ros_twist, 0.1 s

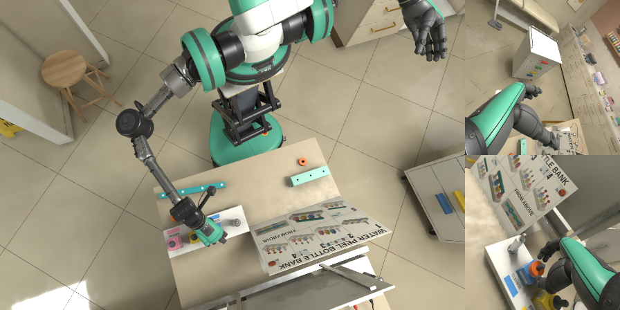R 527 -411 137, 0 1 -100, 94 34 1, 33, tips 9 23 124, 24 70 125, 7 71 125, -10 43 56, -22 42 51. L 384 315 545, 86 -39 -34, -22 -87 44, 96, tips 15 12 123, 21 -106 124, 4 -106 125, -13 -107 122, -28 -104 102. Base. Camera 543 -349 1110, -24 12 -96, 45 89 0

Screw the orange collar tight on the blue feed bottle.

right_twist: {linear: {x: -0.029, y: -0.010, z: 0.089}, angular: {x: -0.07, y: 0.04, z: -0.52}}
right_gripper: {position: 0.046}
right_thumb: {thumb_x: 0.016, thumb_y: -0.005, thumb_z: -0.001}
right_index: {index_x: 0.000, index_y: 0.013, index_z: -0.001}
right_middle: {middle_x: -0.010, middle_y: 0.007, middle_z: 0.000}
right_ring: {ring_x: 0.000, ring_y: -0.010, ring_z: 0.020}
right_little: {little_x: 0.000, little_y: 0.000, little_z: 0.000}
left_twist: {linear: {x: 0.000, y: 0.000, z: 0.000}, angular: {x: 0.00, y: 0.00, z: 0.00}}
left_gripper: {position: 0.096}
left_thumb: {thumb_x: 0.000, thumb_y: 0.000, thumb_z: 0.000}
left_index: {index_x: 0.000, index_y: 0.000, index_z: 0.000}
left_middle: {middle_x: 0.000, middle_y: 0.000, middle_z: 0.000}
left_ring: {ring_x: 0.000, ring_y: 0.000, ring_z: 0.000}
left_little: {little_x: 0.000, little_y: 0.000, little_z: 0.000}
cmd_vel: {linear: {x: 0.000, y: 0.000}, angular: {z: 0.00}}
